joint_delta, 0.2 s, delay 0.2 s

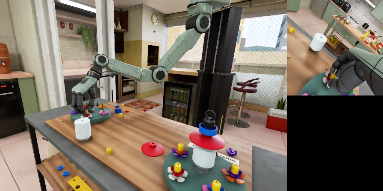R joints -1 35 73 21 -78 -35, 767 104 82, 0 0 -100, 79 61 0, 19, tips 20 37 149, 32 75 150, 8 75 150, -13 50 71. Torso joints 715. Base. Camera 725 826 345, -33 -91 -26, -94 33 3

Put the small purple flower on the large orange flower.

R500499508499494503501t500499500i499501500m500501500r500498508 B500500500
